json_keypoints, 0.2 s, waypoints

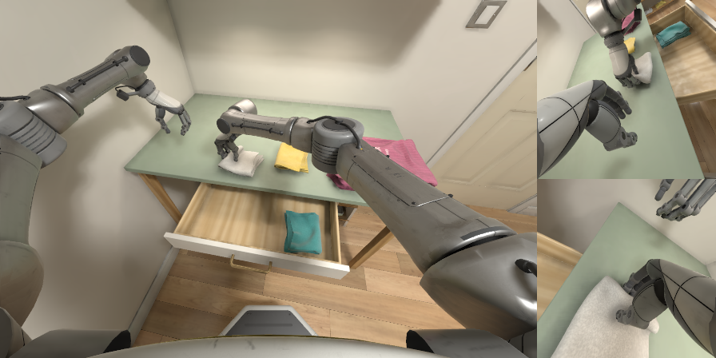R 726 164 783, -5 -13 -99, 39 91 -14, 24, tips 15 27 134, 25 67 136, 7 67 135, -11 65 131. L 751 363 903, -4 17 -99, -20 96 17, 36, tips 14 -25 134, 24 -77 135, 6 -76 135, -12 -77 131. Base. Head 0 49. Camera 135 3 1329, 66 0 -76, 0 -100 0
{"right": {"points": [732.5, 180.0, 901.6, 717.8, 144.2, 785.8, 735.0, 184.4, 779.7], "thumb": [14.7, 26.9, 134.0], "index": [24.9, 67.3, 135.9], "middle": [6.5, 67.2, 135.3], "ring": [-11.4, 65.4, 131.5]}, "left": {"points": [755.7, 342.9, 1021.0, 745.6, 389.7, 907.5, 756.9, 335.9, 898.0], "thumb": [14.3, -24.6, 134.1], "index": [24.4, -77.0, 134.9], "middle": [6.5, -76.3, 135.0], "ring": [-11.6, -77.5, 131.0]}, "base": [0.0, 0.0, 0.000], "head": [0.000, 0.851]}

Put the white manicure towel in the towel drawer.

{"right": {"points": [731.7, 176.4, 900.1, 718.5, 144.8, 783.8, 732.1, 176.5, 778.8], "thumb": [15.7, 31.9, 134.0], "index": [24.9, 60.3, 134.9], "middle": [6.6, 62.2, 135.3], "ring": [-11.4, 61.0, 131.5]}, "left": {"points": [755.9, 342.7, 1020.9, 745.8, 389.5, 907.4, 757.2, 335.8, 897.9], "thumb": [14.4, -25.2, 134.1], "index": [24.8, -76.2, 134.9], "ring": [-11.6, -77.6, 131.0]}, "base": [-0.1, -0.1, 0.000], "head": [-0.003, 0.851]}
